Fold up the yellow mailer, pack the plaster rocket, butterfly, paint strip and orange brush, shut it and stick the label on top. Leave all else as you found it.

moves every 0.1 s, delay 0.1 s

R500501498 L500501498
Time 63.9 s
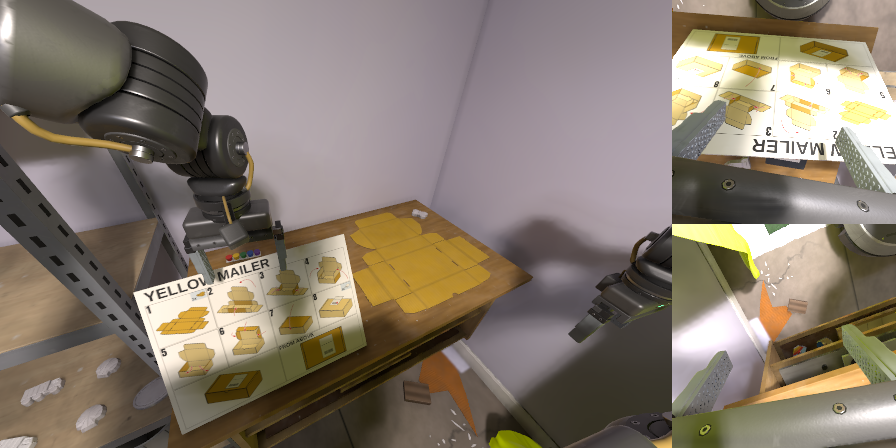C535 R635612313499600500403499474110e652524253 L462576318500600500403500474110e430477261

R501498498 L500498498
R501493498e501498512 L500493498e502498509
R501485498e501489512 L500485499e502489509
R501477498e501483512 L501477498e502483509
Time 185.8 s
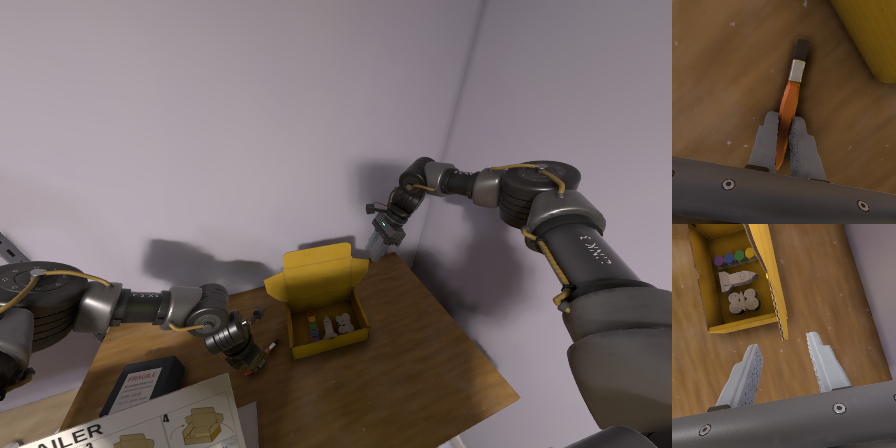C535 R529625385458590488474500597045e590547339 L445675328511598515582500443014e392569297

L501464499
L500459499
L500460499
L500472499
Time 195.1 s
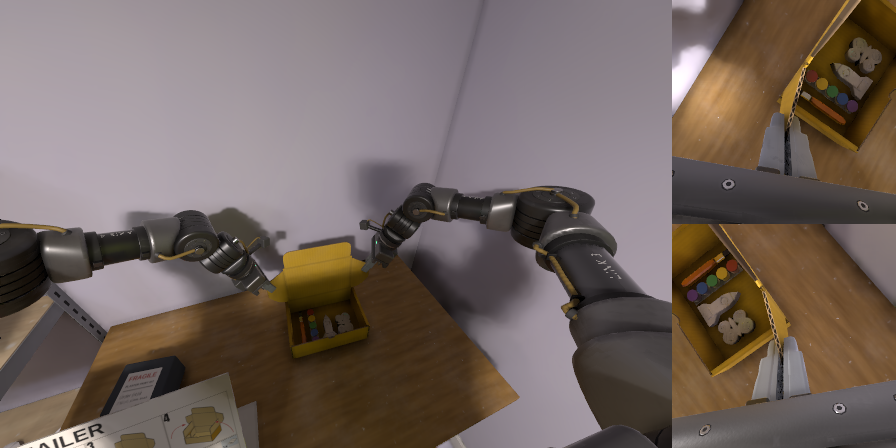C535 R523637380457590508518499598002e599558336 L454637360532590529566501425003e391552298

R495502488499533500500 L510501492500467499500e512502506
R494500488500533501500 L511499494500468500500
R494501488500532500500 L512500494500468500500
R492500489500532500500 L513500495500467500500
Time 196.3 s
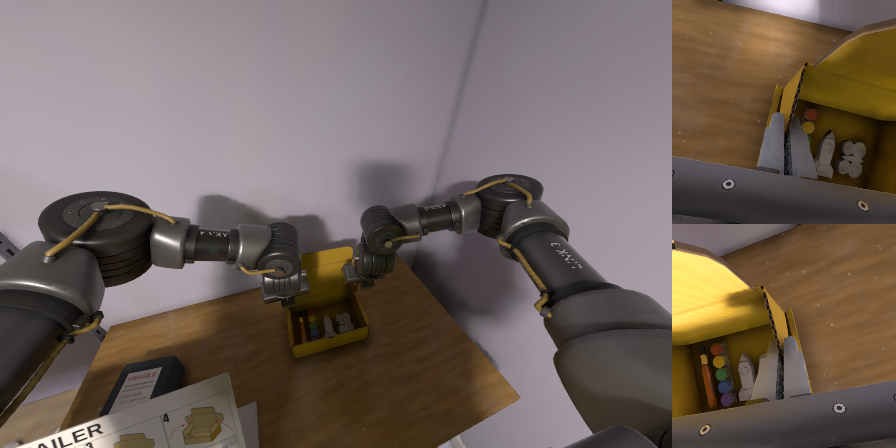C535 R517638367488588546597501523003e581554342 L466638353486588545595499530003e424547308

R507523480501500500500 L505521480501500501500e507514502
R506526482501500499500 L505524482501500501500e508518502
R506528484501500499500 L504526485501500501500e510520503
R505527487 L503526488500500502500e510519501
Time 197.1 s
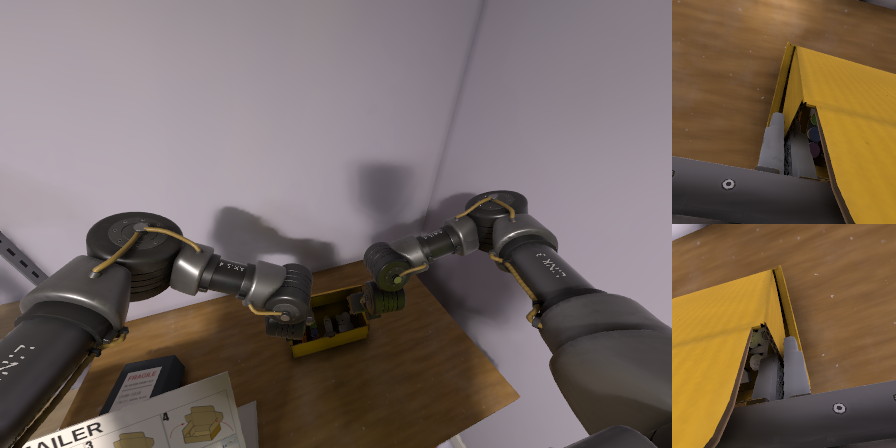C535 R519650357486585551597502524003e581563342 L469650343485585550596499530003e429556310

hold
L500502500499499500519
hold
hold
L500501500499500501500
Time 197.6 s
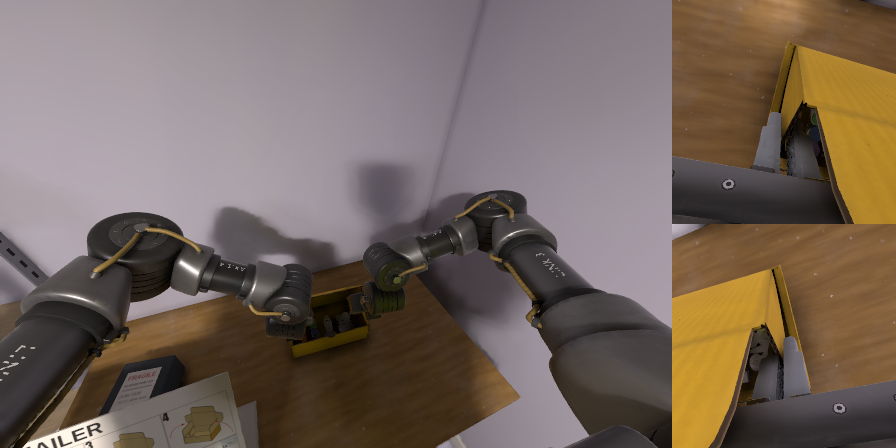C535 R520650357487585551597501524002e580563342 L469650343485585550595499530015e429556309

hold
hold
hold
hold
L501494496
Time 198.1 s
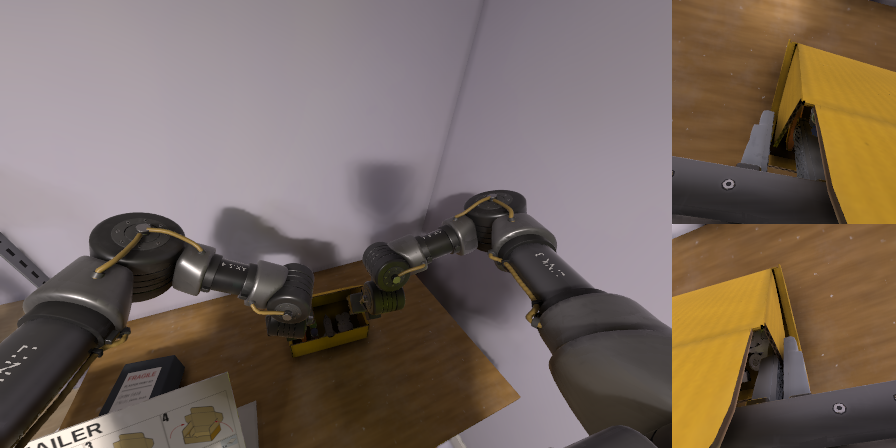C535 R519650357487585550597501524002e580563342 L469651343485586549595500530022e430556309

L503482489e508479500
L500474483500500500497e507464498
L493472480500500500497e504459496
L481479481499499499500e490467495
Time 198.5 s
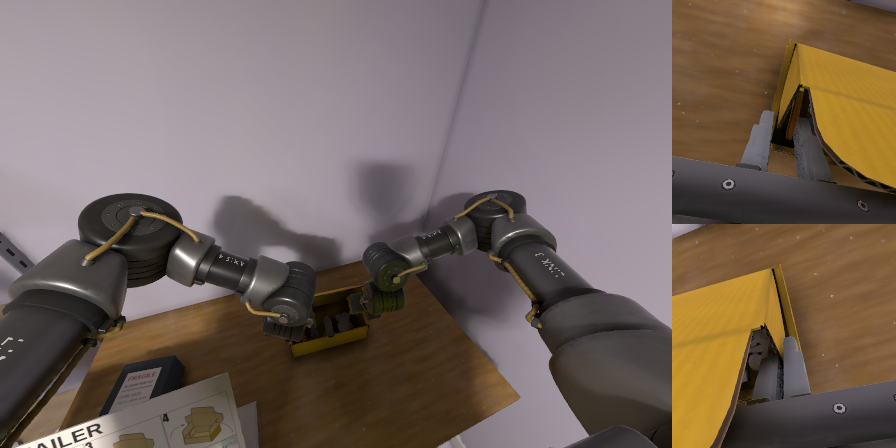C535 R519650357487585550597501524002e580563342 L469643338485586549595499530022e432549309

L469486484499497498500e473477494
L467492489497492492508e457487492
L478494493494484484500e448495490
L488491496492478479518
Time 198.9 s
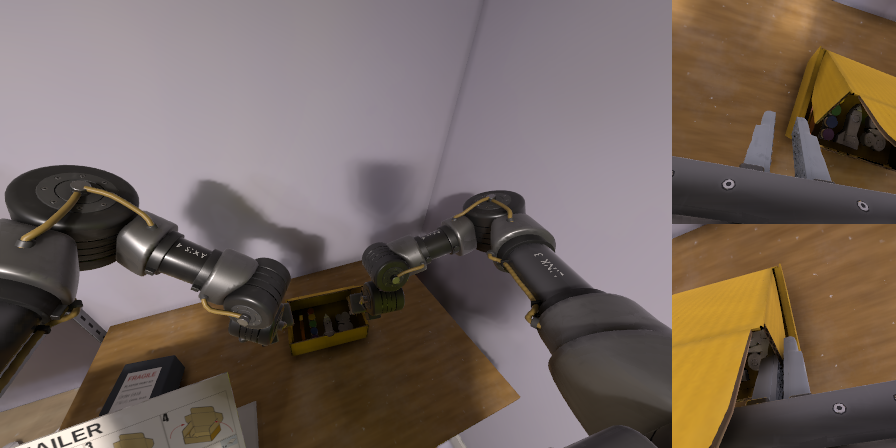C535 R520650357487585551597501523002e580563342 L458638333488588546593493537019e423538307

L493491497491476477500
L495490498491477476509
L496489500491476476500
L498490501491475478514
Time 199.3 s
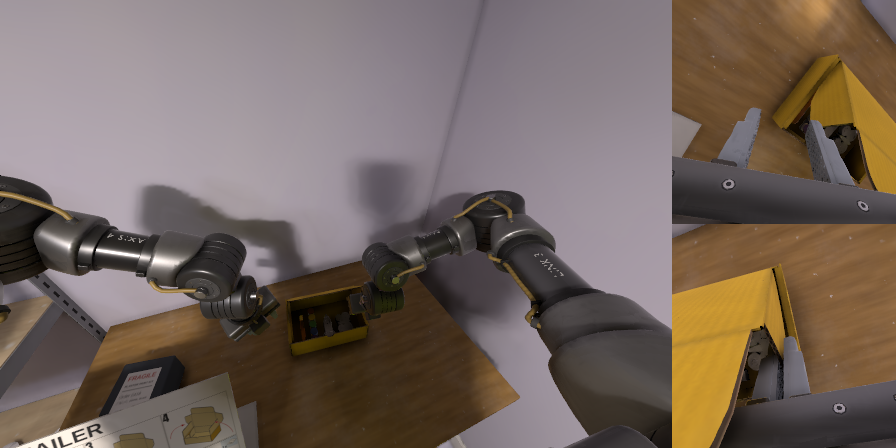C535 R519651357487585550597501523002e580563342 L455634332505594533569473567046e402538301

L503493501489474481500
L508495501487473484516
L513496503485473488500
L516498503483472490517e509504506
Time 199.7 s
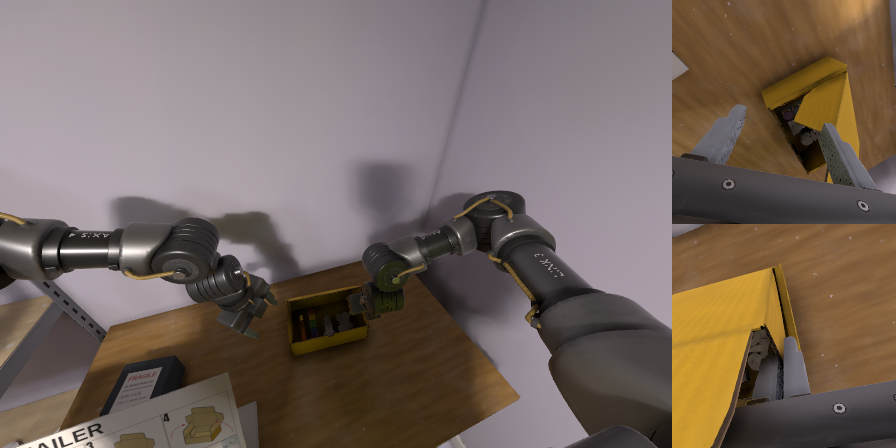C535 R520651357487585550597501523002e580563342 L457631333518596522532473591076e391542296

L518499504482472490500
L518499504483472490518
L518499504483472490500
L524499505485477492505
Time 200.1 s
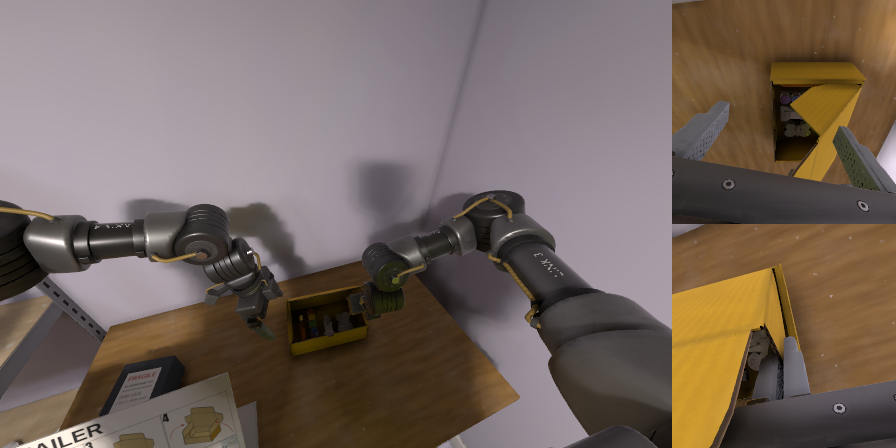C535 R520651357487585550597501523002e580563342 L464630335526596507492495600107e395545299

L535499509489485494500
L547500512493494497500
L552500514496498499500
L550503513497500499500e550503515
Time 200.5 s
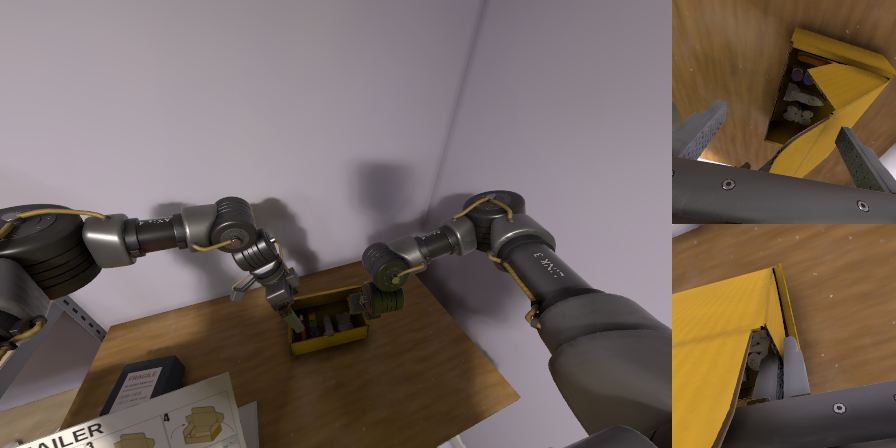C535 R520651357487585550597501523002e580563342 L479630339532595498473511596109e405549304

L542507510498500499500e543506511
L530513507499500499500e535509506
L519517504
L510515502
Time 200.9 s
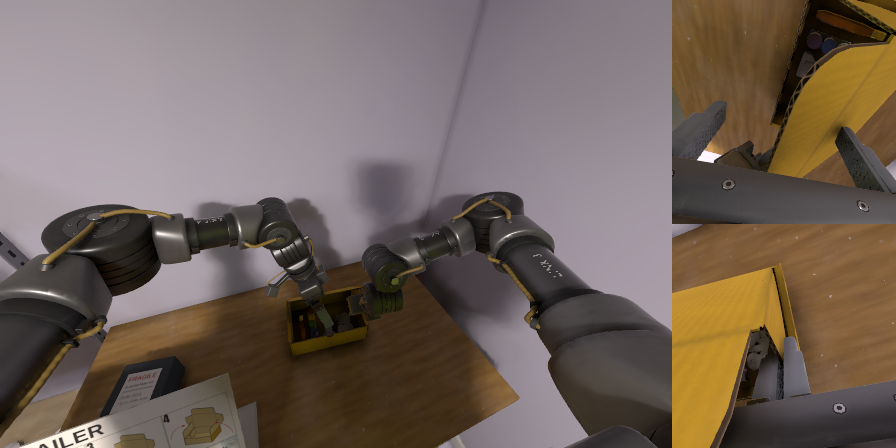C535 R520651357488586550597500523003e579563342 L494633343533594496473514595109e422551308

L505510499
hold
hold
hold
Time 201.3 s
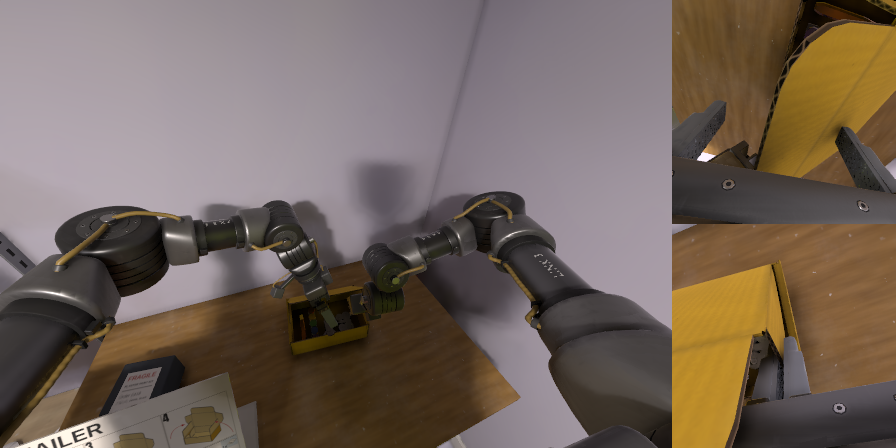C535 R520651357488586550597501523002e580563342 L496635344533594498472512595110e425553309

R499498500500500500519
hold
hold
hold
hold
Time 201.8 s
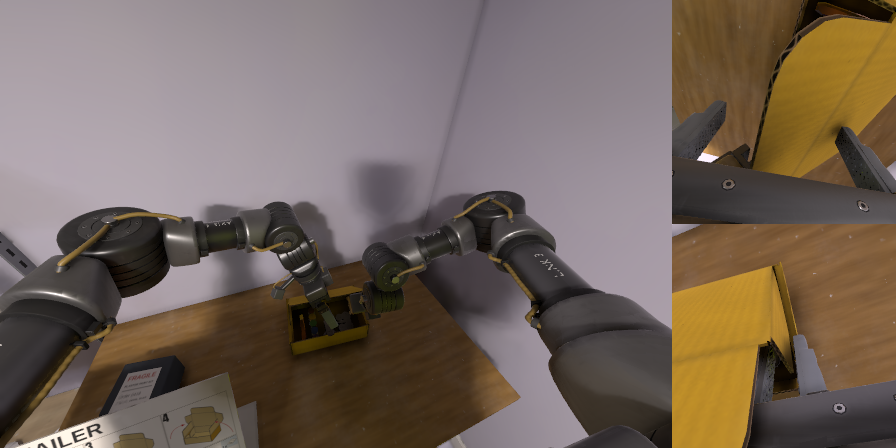C535 R520651357487586550597501523021e580563342 L496636344533594497473513595110e425554309

hold
R501498498
R502488492
R505476485500500500497e493473503
R513471485e498460500
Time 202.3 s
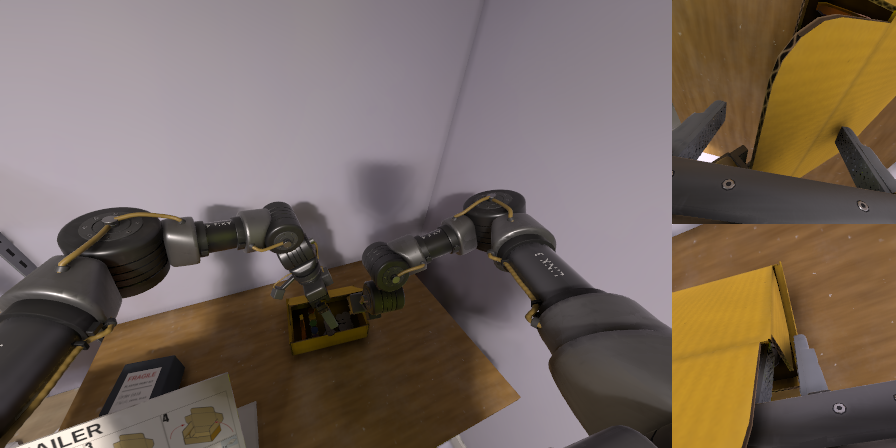C535 R520649356488586550597501523021e579562342 L496636344533594497473513595110e425554309

R522474490500500499495e512463496
R530483504497500499500e538479490
R533491518493499499500e553491485 L501502497
R521494534488498498500e540493487 L503505495
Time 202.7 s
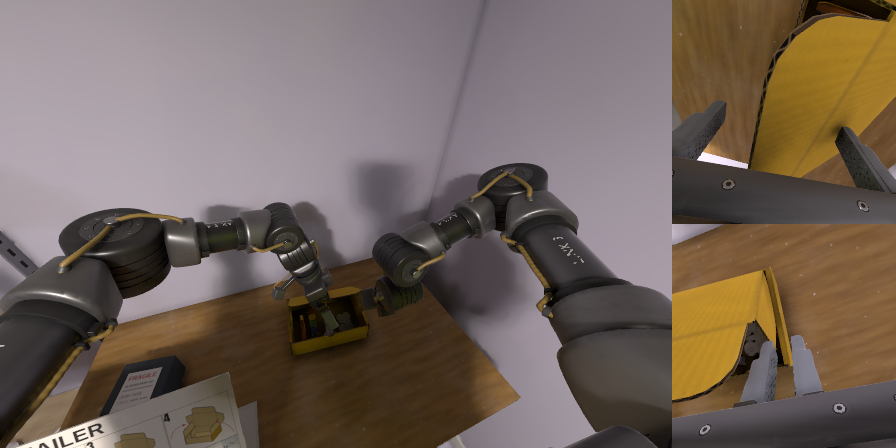C535 R528640353488586549597500524016e585549341 L496636344534594496473513595110e426554309

R503492544483497497507e512493495 L504509492
R488491548480497497500e485492504 L503511490
R480493546480497497535 L502513490
R470502536483498498500 L502514490
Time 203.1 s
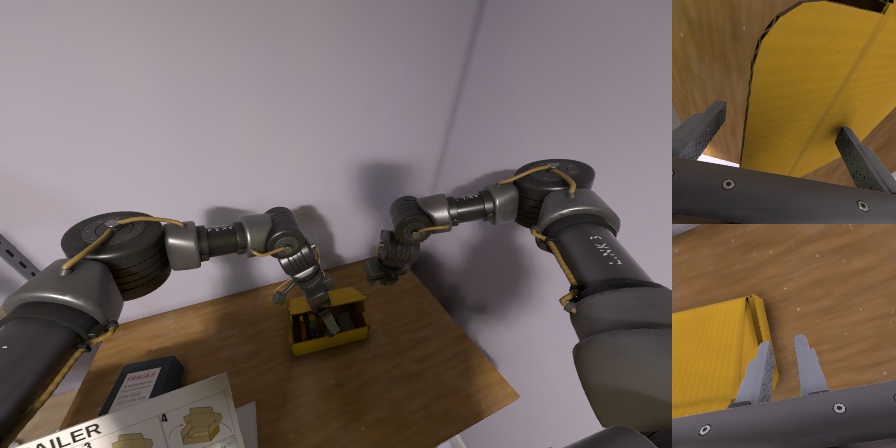C535 R531636370490595529596502526023e592545338 L497638341533594496473513595110e424556309

R460512526486499498540 L503514491
R454519521488500498527 L504514491
R454521519489501499525 L504515492
R457527513492501499500 L504516492
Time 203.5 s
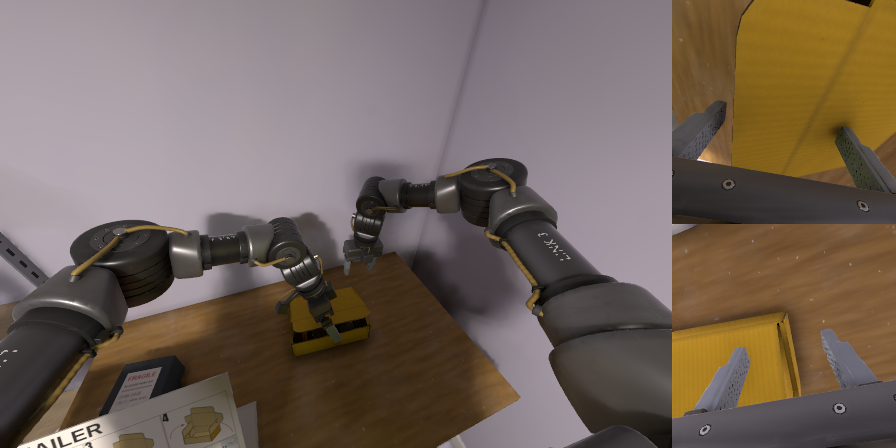C535 R517640382492599507596505528078e568548343 L498643338533594496473513595110e425559309

R464536506495500499500 L503515494
R472545499 L504515495
R480548494500500500500 L504515496
R490543491 L504516497
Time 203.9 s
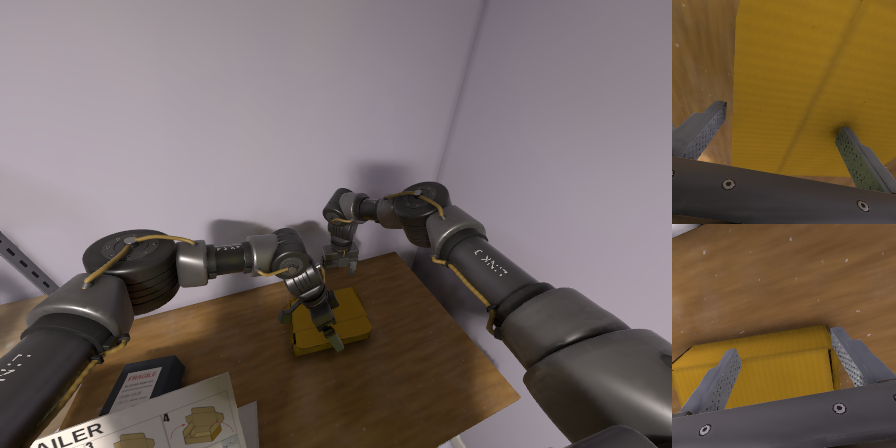C535 R500656385493600498596507527089e540565341 L500650336533594496473513595109e427565309

R498534490 L503515497
R503528489 L502510498
R503525489 L501505500
R503516492 L499504507500501500500
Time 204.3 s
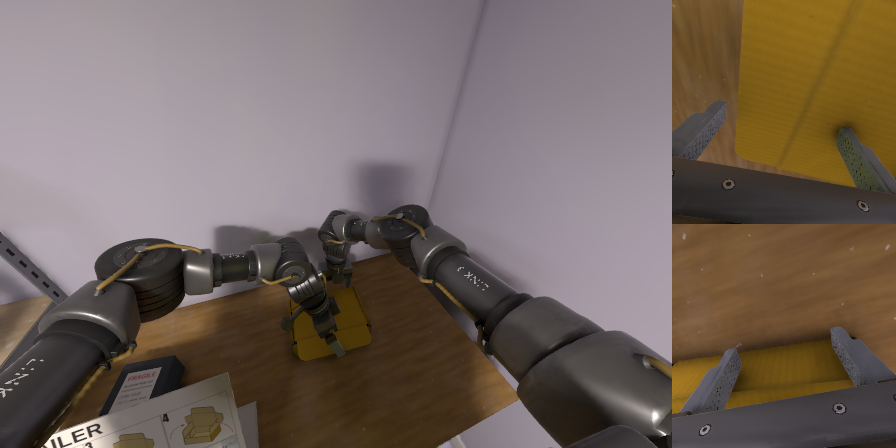C535 R498668382493600498596507527089e539571340 L501654335533594496473513595109e427568308

R501506497 L496506513502501501500
L496510512506500502500
L498514506510500503500
L499515501513500503500e497504499
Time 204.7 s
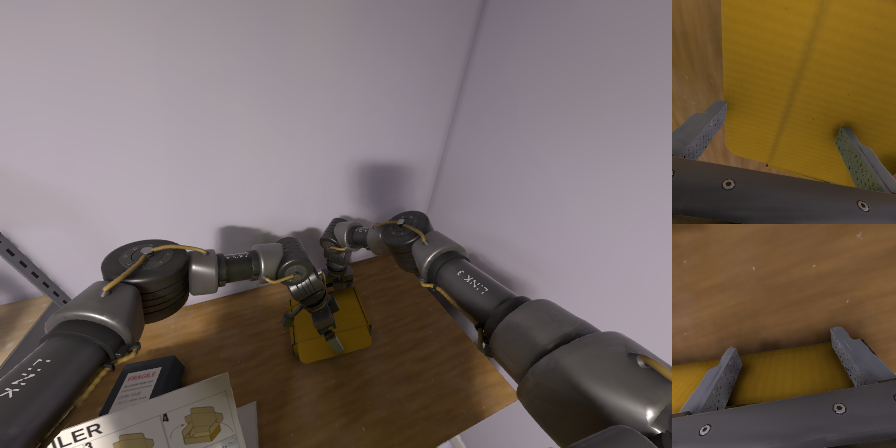C535 R499672381493600498596507527090e540574339 L500657339532595499474510596108e429568309

L499516501515500504500
L499516501516500505500
L499516502515500505500
L499515501515500505500
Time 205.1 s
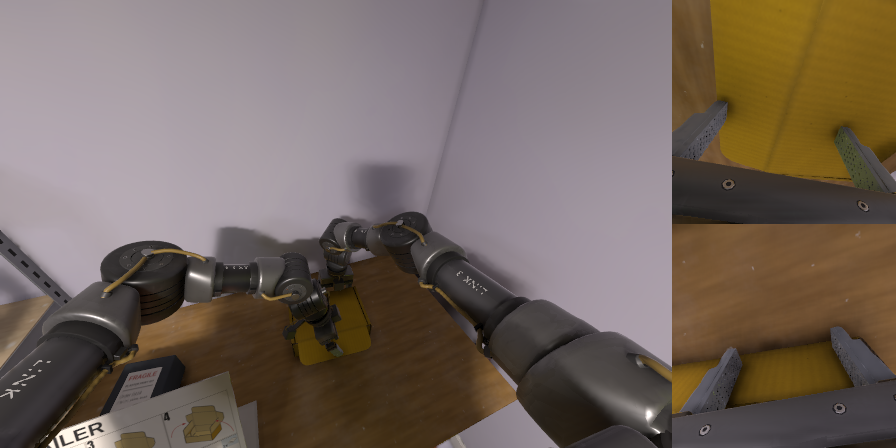C535 R499673381493600499596507526089e540574340 L500660340527594520473487596108e428569309

L499514501515500505500
L499513502515500505500
L499511502516500504500
L498510503516501505500
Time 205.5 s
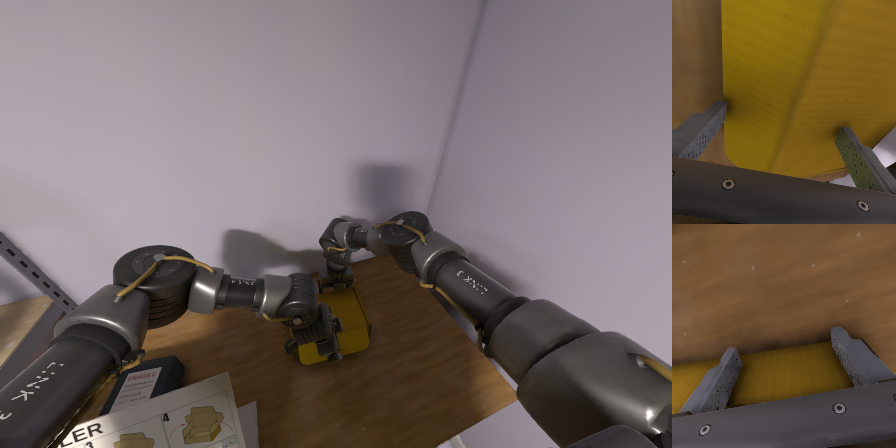C535 R499673381493600498596507526089e540574340 L499663341520589542475464590109e430571309

L498509504515501505500e512509499
L498508505510500504500
R501501499499500500500 L497508506505500502500
hold
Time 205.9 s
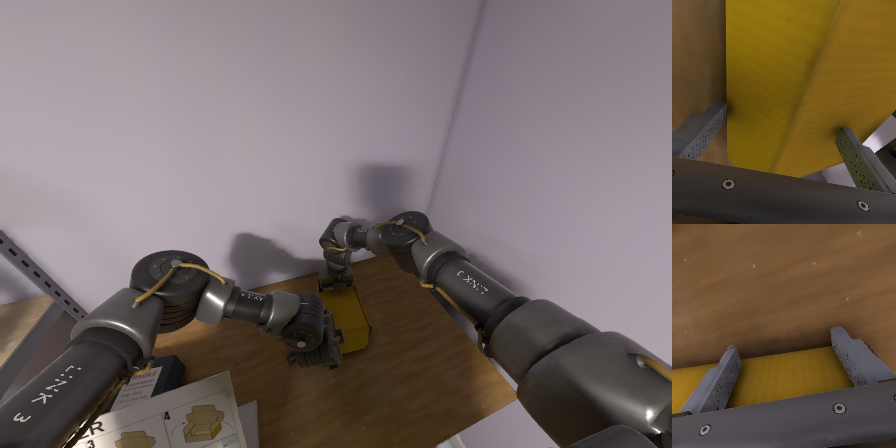C534 R499672381493600499596507527089e540574341 L499664341516580557477447581109e434574309

hold
hold
hold
L498508503495500499500
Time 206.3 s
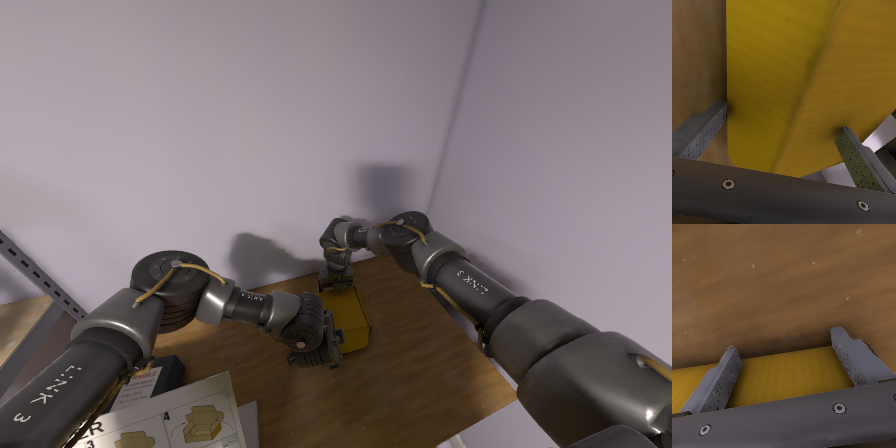C535 R499672381493600498596507526090e540574340 L500664341517580557477447582109e434574309

L501503499490500497500
L501503498490500497500
hold
hold
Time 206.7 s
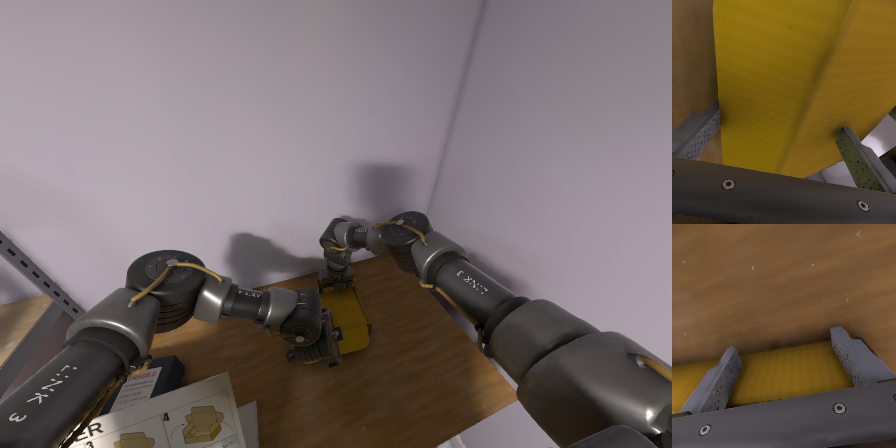C535 R499672381493600498596507526089e540574340 L499664341518583553477451584110e433573309

hold
L499500503498500500500
L498494507502500501500
L498489509499500500500
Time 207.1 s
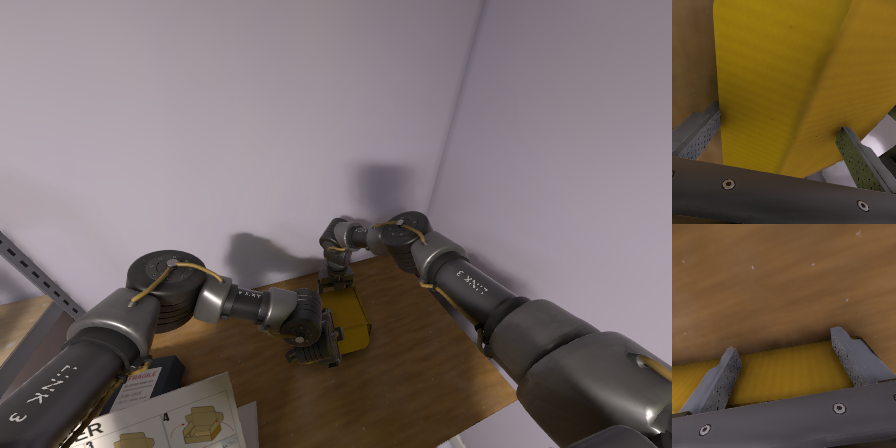C535 R499672381493600498596507526089e540574340 L499664341517582554477450584110e433573308

L498486508494500498500
L497485507490499496500
R500500497 L497485507489499496500e490484501
L497486508489500497500
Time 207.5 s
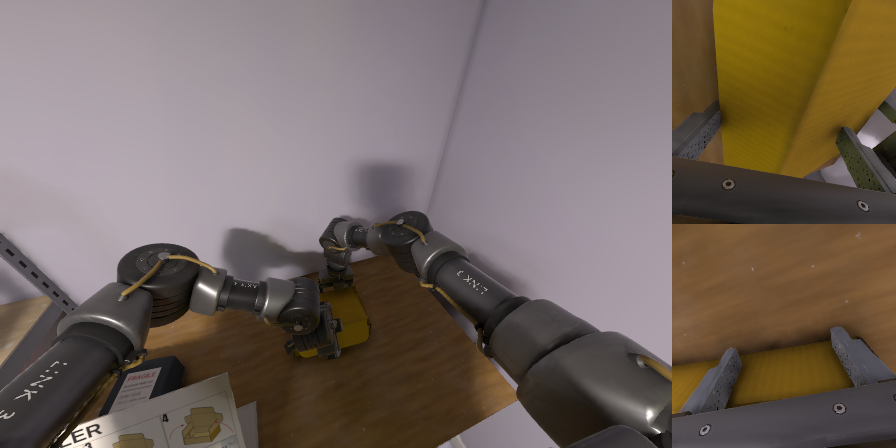C535 R499672381493600498596507526089e540574339 L498660344519585549476456586110e431570308

L497487509489500497500
L497488510488499496500
L496488511488499496500
L496492513490499497500
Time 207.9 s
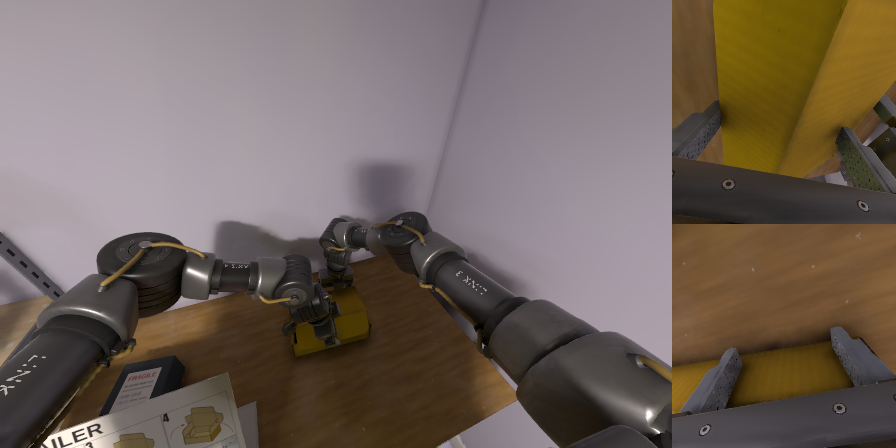C535 R499673381493600498596507526089e539574339 L498654346523591534475471592110e428564309

L496495514494500498493
L496499515
L496502515502499500500
L497503509
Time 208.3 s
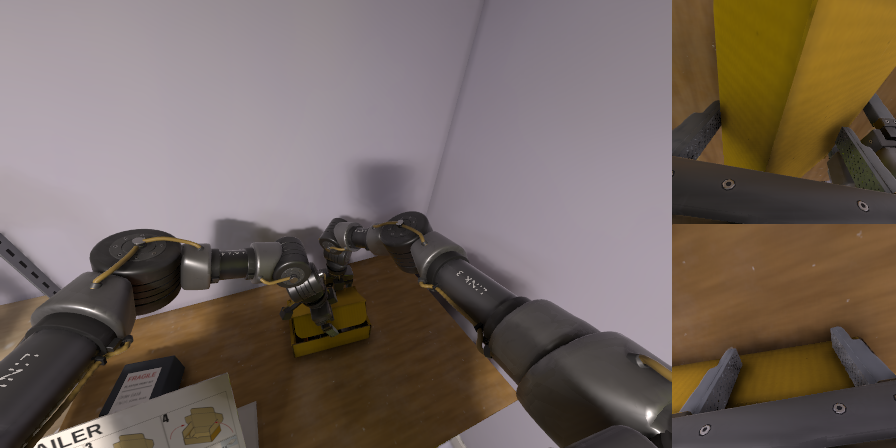C535 R499673381493600498596507526090e540574339 L496652351525593525474481595105e428563309

hold
L499500501501500501500
L499500501501500501489
hold
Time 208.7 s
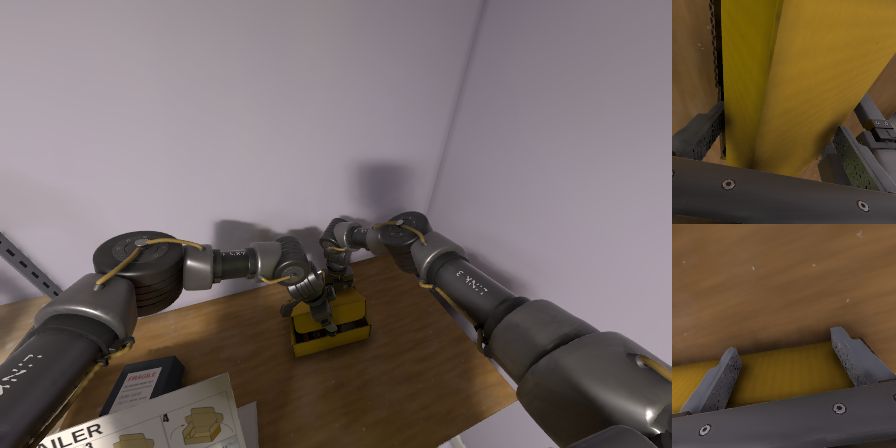C535 R499673381493600498596507526090e540574339 L496653354525593527474480594104e428564309

hold
hold
L500500497498500500500
L501501496496500499500
L501502495494500498500
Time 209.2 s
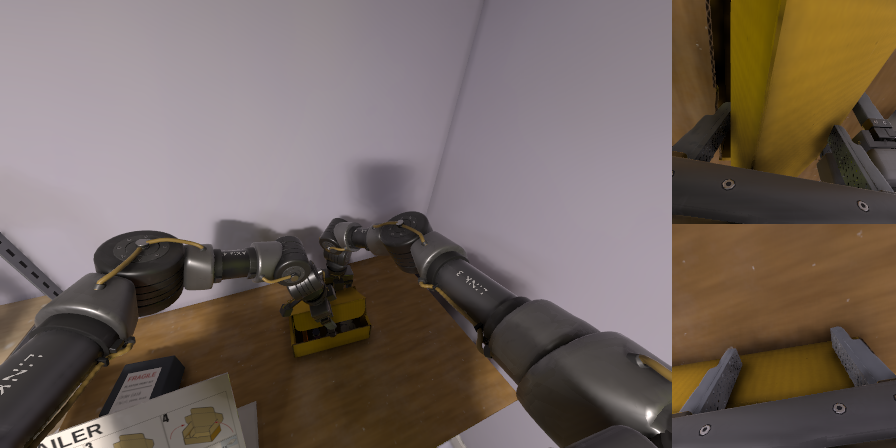C535 R499673381493600498596507526090e540574339 L496653354525593527474480594094e428564309

L502503494492500498500
L502505494492500498500
L502507494492500498500
L502509493493500498500
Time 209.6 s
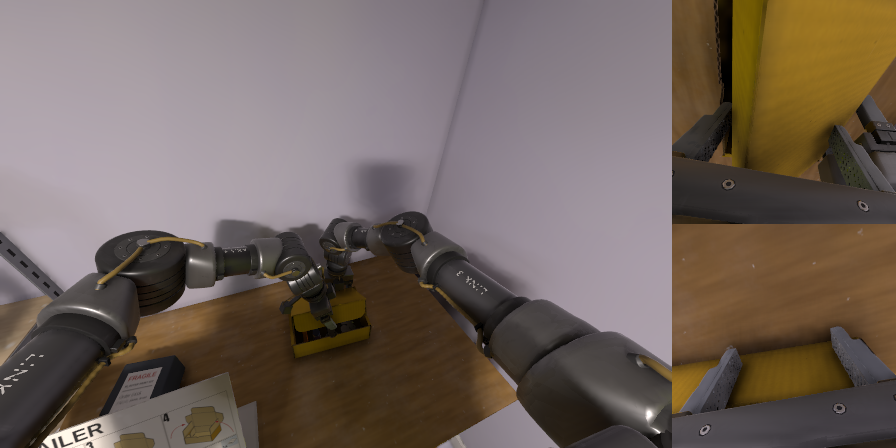C535 R499673381493600498596507526089e540574340 L496653354526594521474486595095e429564309

L502508494
L501507495495500498500
L502506494495500498500
L503500490
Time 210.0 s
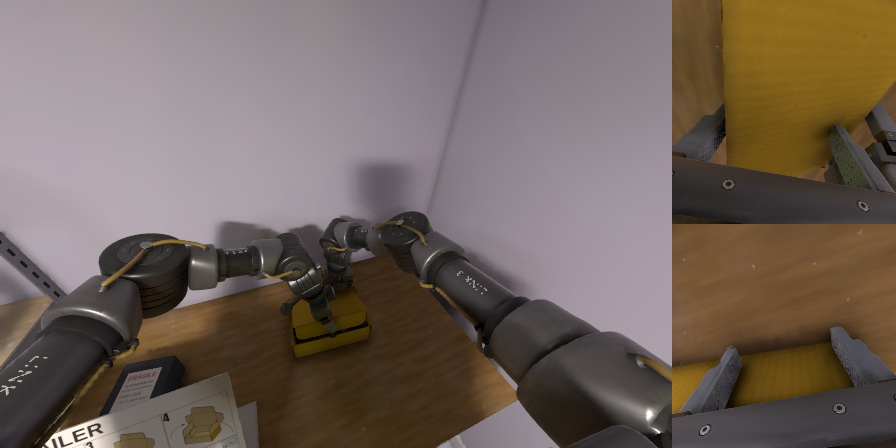C535 R499673381493600498596507527089e540574340 L496654352528595516473492596094e429566309

L504495484498500500500
L506492478e494492499
L507493475500500500500
L506502481
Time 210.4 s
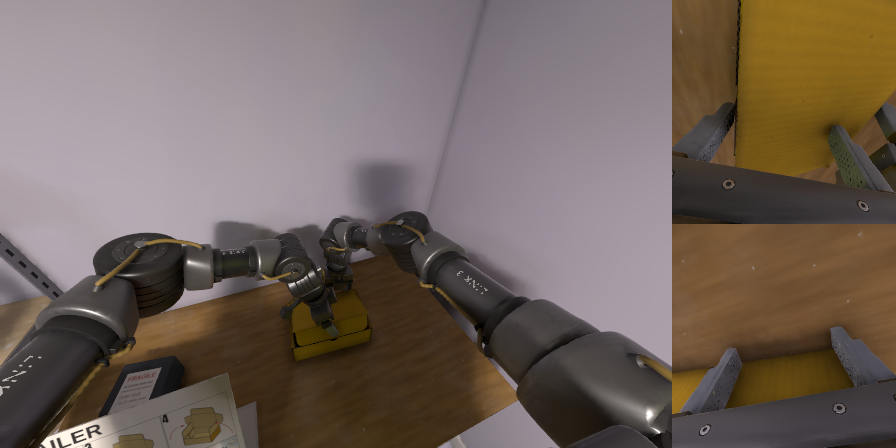C535 R499673380493600498596507527089e540574339 L497653347528595514473493596093e428564308

R500497499 L503512490500500500500
R500488504 L501519495
R500475509 L501520497
R505462510 L500517499
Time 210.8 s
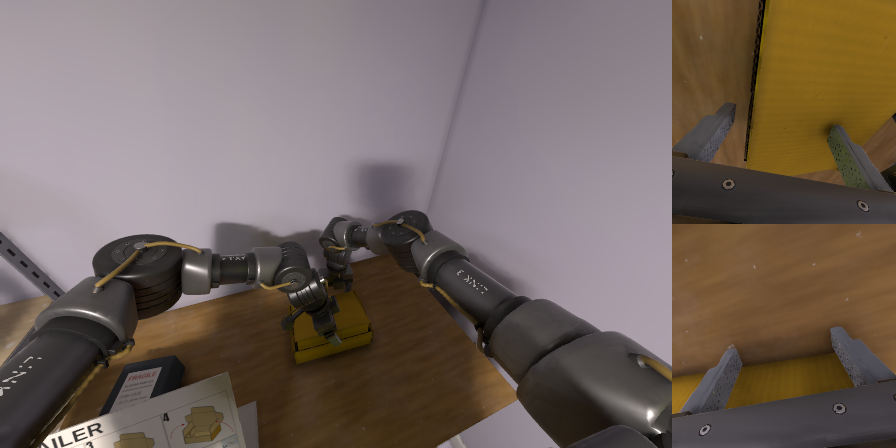C535 R499671381493600498596507527089e540573340 L499656342528595515473492596092e427566309

R512455508500500500497 L500512499
R522452504501500500500 L500508499
R532455499502500501500 L500502499
R541465491504500502487e563468505 L500491500500500500500
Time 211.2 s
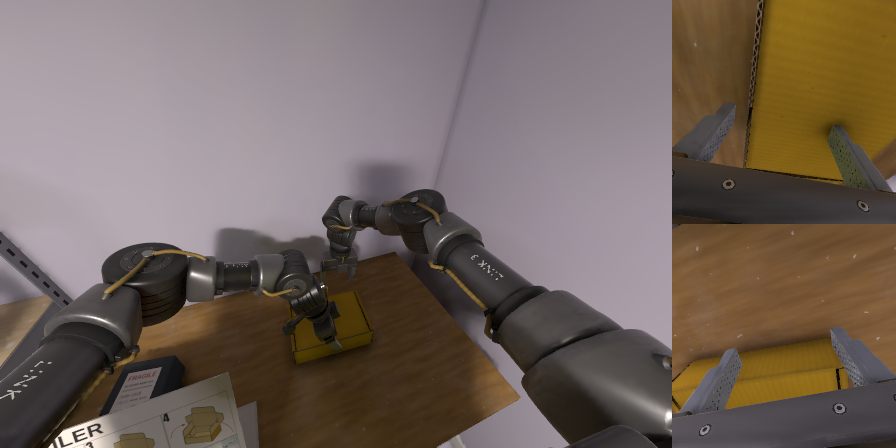C535 R503654385493600499596507527086e546561342 L499660342528595515473492596093e428570309

R547476483506500503473 L500477500501500501497
R551481478508500503500 L500466501502500501500
R548484477507500503500 L500467499502500501500
R531490484504500502500 L500479499
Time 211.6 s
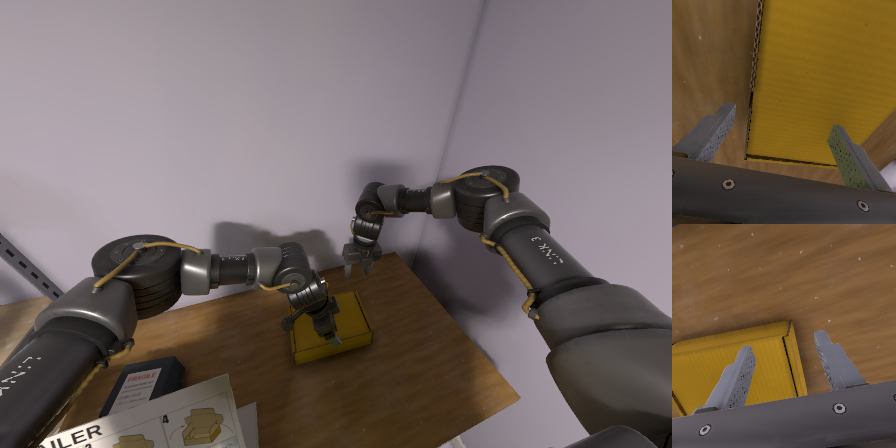C535 R521642379490599507596508527059e576550342 L499653342527595517473491596091e427564308

hold
R499500499500499500500
hold
R499500499500500500500 L499500499
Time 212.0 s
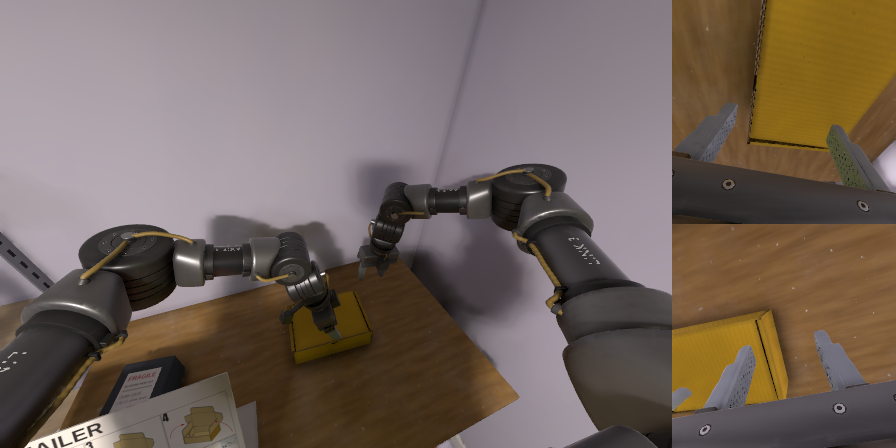C535 R528640376488599511596509528059e587549340 L499647342527595518473490596090e426561309

hold
hold
R500500499
hold
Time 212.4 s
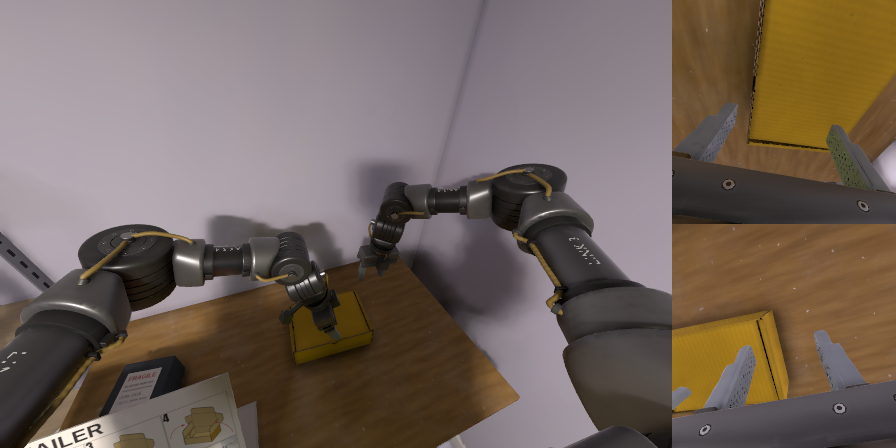C535 R528640376488599511596509528059e587549340 L499647342527595518473490596090e426561309

hold
hold
hold
B500500505
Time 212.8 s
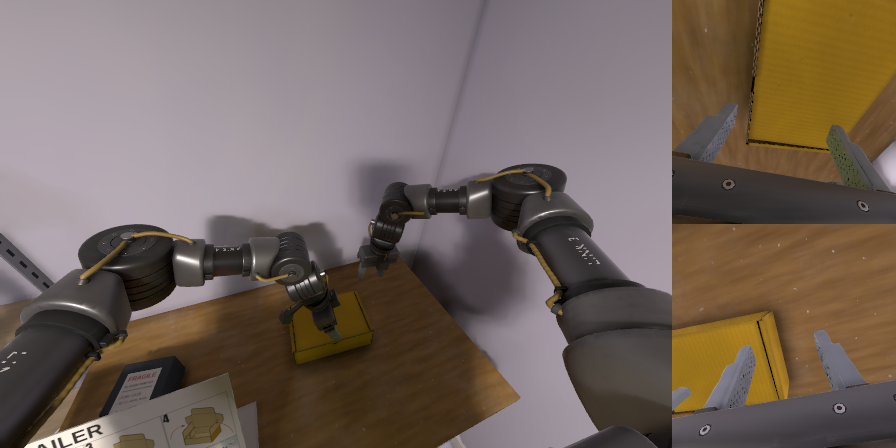C535 R528640376488599511596509528059e587549340 L499647342527595518473490596090e426561309

B500500519
R499500499 B500500535
R497500499 L497500499 B500500542
B500500535
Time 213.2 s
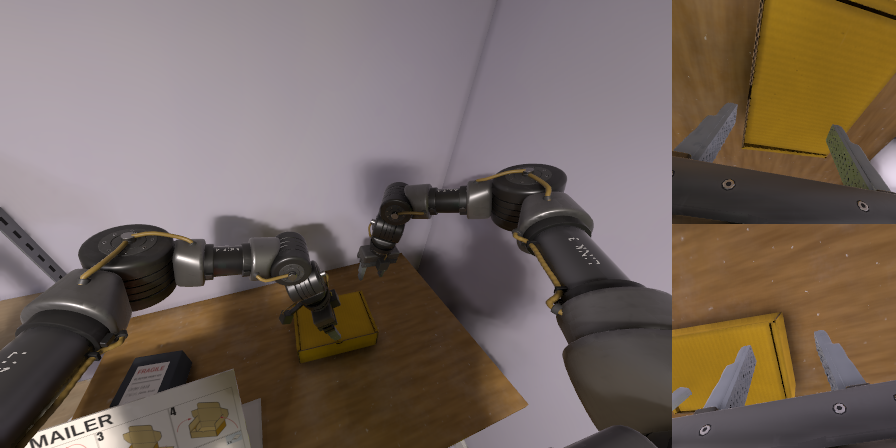C535 R528640376487599511596509528059e586549340 L498647342527595518473490596090e425561309

B500500518
L504500498
R506500499 L506500499
hold
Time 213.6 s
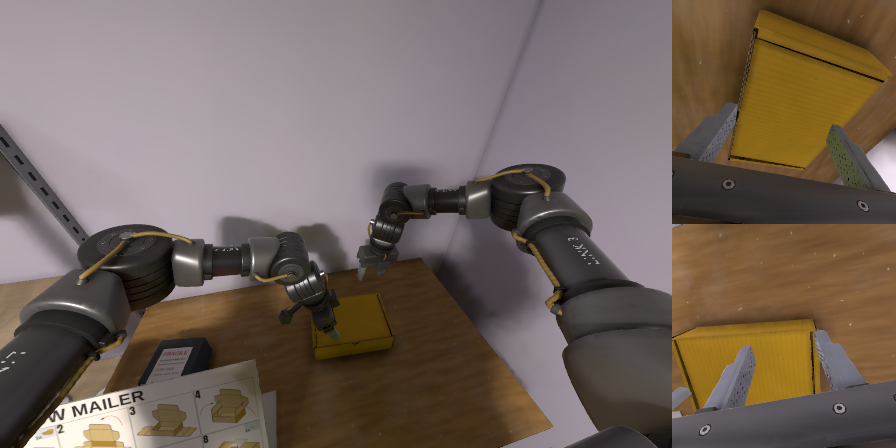C535 R529640376488599511596508528059e588549340 L499647342527595518473490596090e427561309

hold
hold
hold
hold
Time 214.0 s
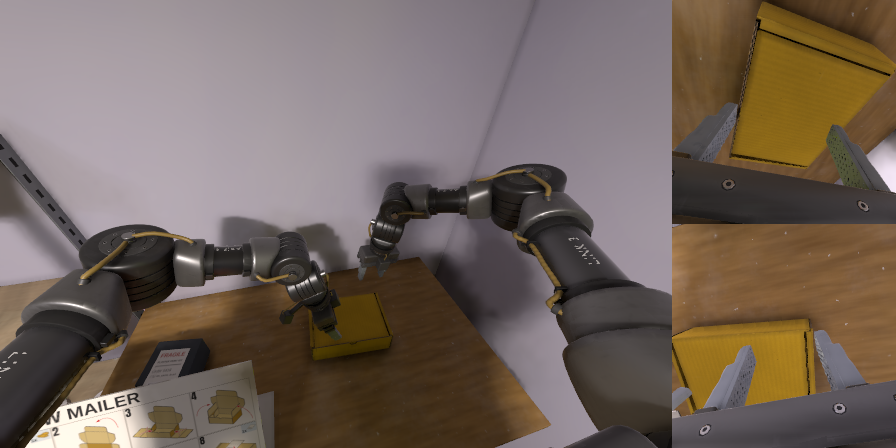C535 R529640376488599511596509528059e587549340 L499647342527595518473490596090e426561309

hold
L489487514499502497482
R497500496500500501500 L476475529499503494463
R480499483496500508500 L467467538499504492500
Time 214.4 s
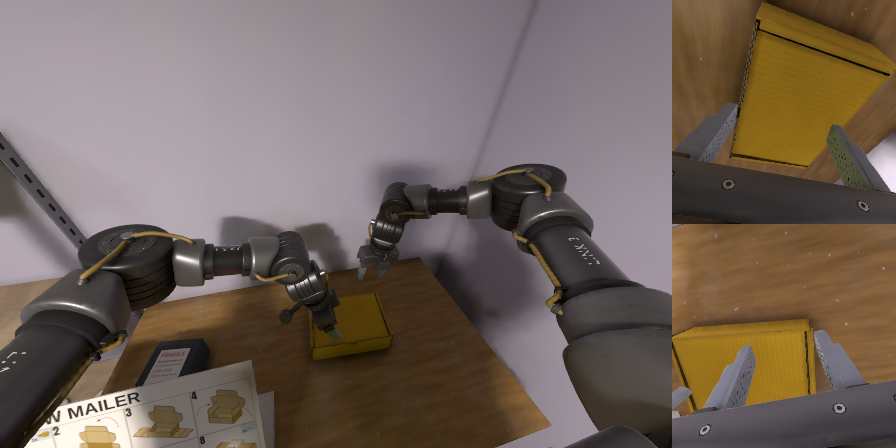C535 R528640376488599511596509528059e586549340 L497646344528594517474491596090e424560309

R462499468493499517500 L468469536498504491460
R455499458491499522500 L469466537498504491462
R456498457491500522500 L471468536498504492460
R456497457490500523500 L471468536498504493472
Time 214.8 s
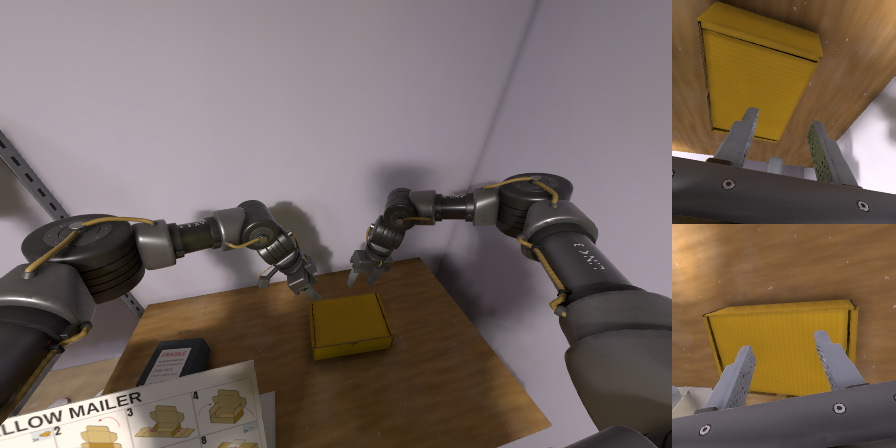C535 R517639366470595503592528527059e592554339 L485633359540591512479496598043e416555307

R454497457490499523500e510527496 L472470534498504493500
R453497458490499523500e507529496 L481480522499503495500
R452496459491499523500
R451496460491499523500
